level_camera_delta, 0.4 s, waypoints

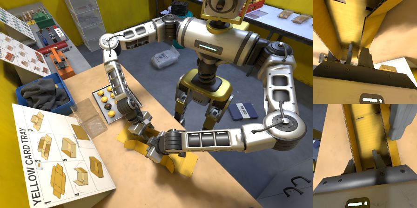R -54 671 330, 45 86 -24, -47 0 -88, 44. L -57 640 248, -45 86 22, -47 -1 -88, 0. Base. Camera 689, -3 79 62, 100 4 0

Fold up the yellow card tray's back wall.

R500508500502500500501 L526500442498500501500 B500500500
